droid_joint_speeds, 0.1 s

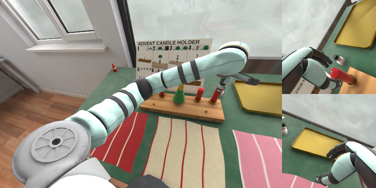R joints 52 56 -9 98 92 -95 63, 611 -277 167, -1 34 -94, 100 3 0, 49, tips 13 8 105, 18 70 105, 3 70 105. L joints 80 28 -41 85 71 -111 87, 641 36 148, 0 -1 -100, -100 6 0, 42, tips 13 -12 105, 18 -66 105, 4 -66 105. Torso joints 158. Base. Head 40 36. Camera 186 55 511, 46 52 -72, 62 -77 -16

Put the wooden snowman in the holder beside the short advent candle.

[0.00, 0.00, 0.00, 0.01, 0.00, 0.00, 0.01, 0.38, 0.000, 0.000, 0.000, 0.000, 0.000, 0.000, 0.000, 0.000, 0.000, 0.01, 0.09, 0.03, 0.67, 0.50, -0.75, 0.74, 0.47, 0.000, 0.000, 0.000, 0.000, 0.000, 0.000, 0.000, 0.000, 0.000, 0.000, 0.000, 0.000, 0.00, 0.00, 0.00]
